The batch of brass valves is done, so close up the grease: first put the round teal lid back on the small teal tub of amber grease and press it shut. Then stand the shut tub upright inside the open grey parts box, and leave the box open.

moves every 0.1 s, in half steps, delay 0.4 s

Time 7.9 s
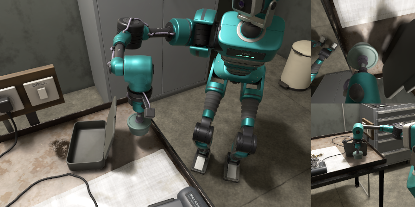C540 R482629388494599491416491447000e474594460

R419458515
R408486506
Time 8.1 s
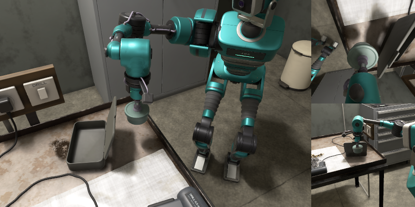C540 R480618388494599491416491447000e476588460

R423500487
R446502470
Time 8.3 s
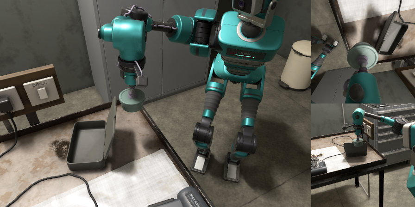C540 R475608390494599491416491447000e477585460

R455502462
R455508457493500508500
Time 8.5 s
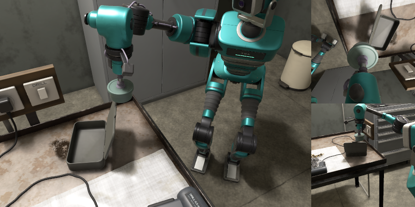C540 R466605391495600491416491447000e477585459

R460524448482500515500
R465548447481500517500
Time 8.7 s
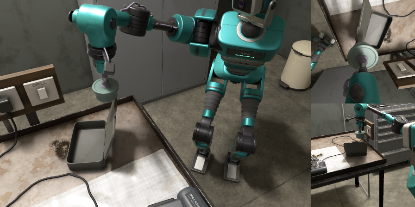C540 R458605389495600492416491447000e481585454

R471576457487500511500
R482596470496500503500
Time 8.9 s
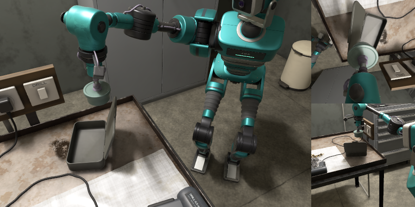C540 R453605385495599491416491447000e487585446

R490600485504500497500
R498588492505500496500
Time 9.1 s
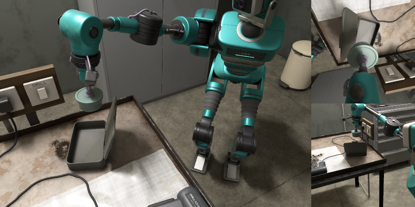C540 R449608380489598484416482448000e488588443

R499562497505500496500
R500536500
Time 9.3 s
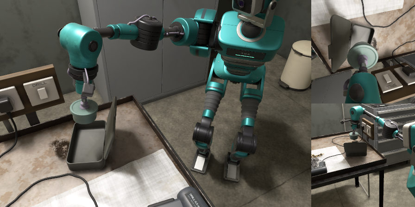C540 R446617376486597481417478449000e486593442

R503516499
R500504500
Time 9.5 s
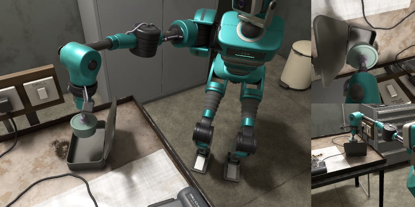C540 R446628375487598484417481448000e486598441

hold
hold
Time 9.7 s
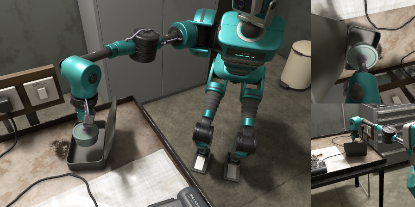C540 R446634374489598485416483448000e485600441

R500516500501500498500
R501536498504500497500
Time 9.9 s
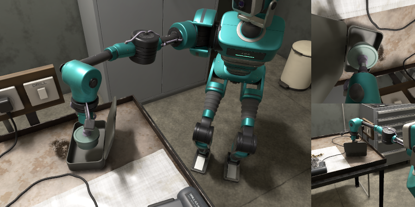C540 R446635374489598485416483448000e485601441

R501548498504500497500
R501548498504500497500
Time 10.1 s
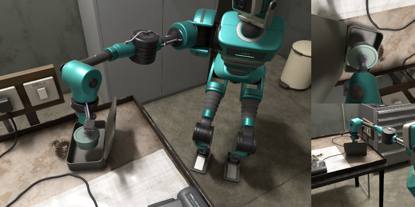C540 R446635374489598485416483448000e485601441

R500538500
R501524498
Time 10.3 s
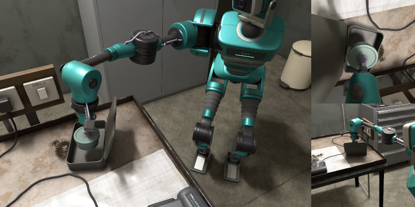C540 R446637374490598486416484448000e486603440

R500510500
R500506500
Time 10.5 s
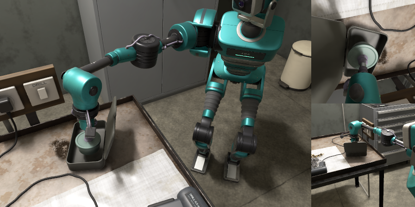C540 R446643374491599488416486448000e486606439

hold
hold
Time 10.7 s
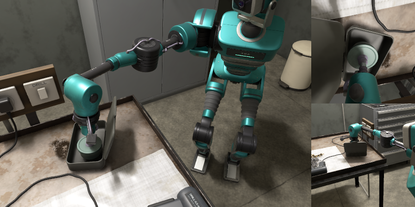C540 R446647374491599489416486447000e486607439

R498506499500500500530
hold
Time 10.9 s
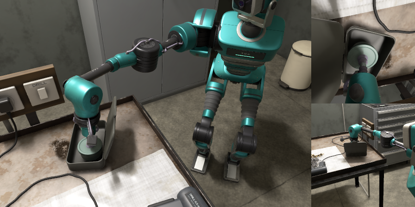C540 R446647374491599488416486448000e486607439

hold
hold
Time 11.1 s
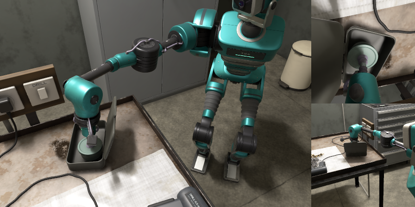C540 R446647374492599488416487448000e486607439

hold
hold
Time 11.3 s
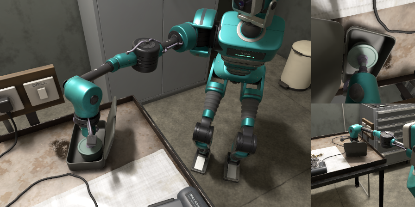C540 R446647374492599488416487448000e486607439

R500498500
R501486503502500501500
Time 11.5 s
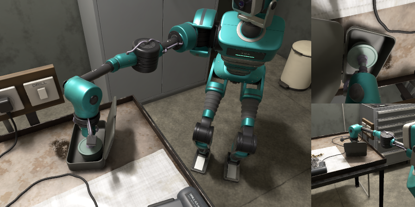C540 R446647374492599488416487448040e486607439

R505464507503500499500
R510438515505500496500
R519424524511500492500
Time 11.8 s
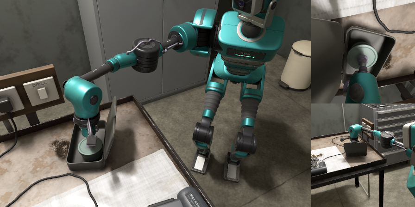C540 R446647374492599488416487448040e486607439

R528420536516500488500
R530432537516500488500
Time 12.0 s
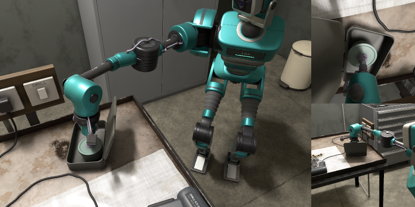C540 R447643375492599489416487447040e486605440

R524454531
R516476520
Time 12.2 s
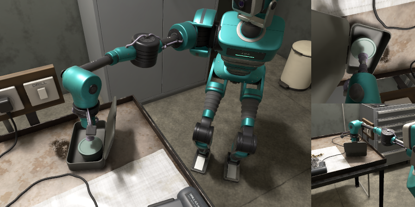C540 R448635377495600493416492447040e487601440

R506490510
hold
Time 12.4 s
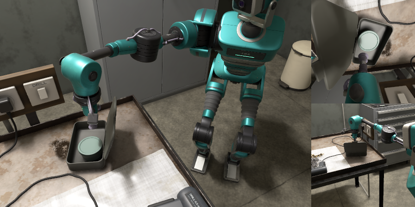C540 R452627381499600498415498447040e486596441

hold
hold
